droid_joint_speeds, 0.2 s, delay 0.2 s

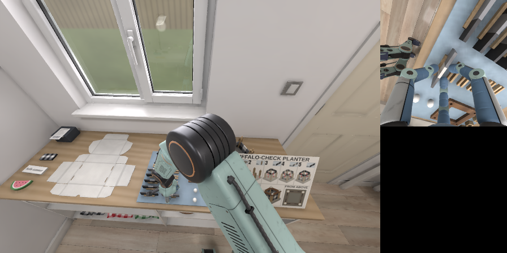R joints -46 44 109 -15 22 59, 302 341 41, 1 0 -100, 100 1 1, 24, tips 0 -20 147, 17 10 146, -17 10 146. Torso joints 284. Base. Camera 55 215 790, 73 5 -69, 6 -100 0

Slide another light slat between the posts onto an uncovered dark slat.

[0.00, 0.01, -0.01, 0.00, 0.00, 0.00, 0.83, 0.000, 0.000, 0.000, 0.000, 0.000, 0.000, 0.000, 0.000, 0.000, 0.000, 0.000, 0.000, 0.00]
